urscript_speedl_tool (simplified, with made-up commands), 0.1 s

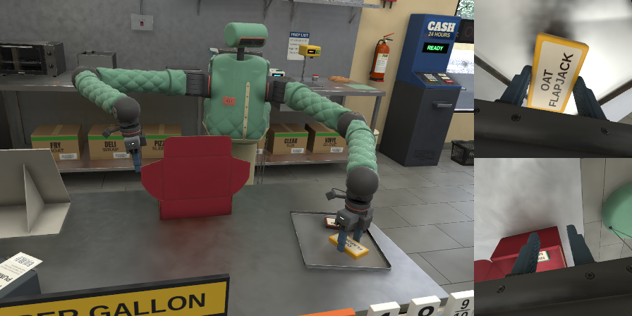R -323 510 1127, 13 99 3, -24 0 97, 40. L 375 605 856, 0 100 0, 84 0 55, 58. Base. Camera 1445, 2 38 93, 100 -6 0

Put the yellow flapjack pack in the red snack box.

right: speedl(in_tool([0.000, 0.000, 0.000, 0.00, 0.00, 0.00]), a=5)
right: rq_move(163)
left: speedl(in_tool([0.097, -0.004, -0.200, 0.02, 0.02, 0.04]), a=5)
left: rq_move(125)
set_base([0.000, 0.000, 0.00])
